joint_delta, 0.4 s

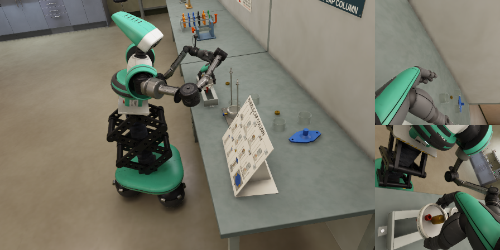R joints 99 45 -70 97 124 -93 -85, 467 -99 940, 13 14 -98, -75 66 0, 76, tips 15 3 125, 24 94 126, 6 94 125, -10 41 56, -22 41 51. L joints 29 18 3 124 58 -66 90, 566 115 999, 25 -97 4, -89 -21 41, 96, tips 15 12 123, 21 -106 124, 4 -106 125, -13 -107 122, -28 -104 102. Torso joints 150. Base. Camera 150 -1623 1740, 8 81 -58, 98 -18 -11

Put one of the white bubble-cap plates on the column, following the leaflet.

R524573511582479595671485t500520499i499490501m500490499r499502499l500500499 L500500500500500500500500 B500500500
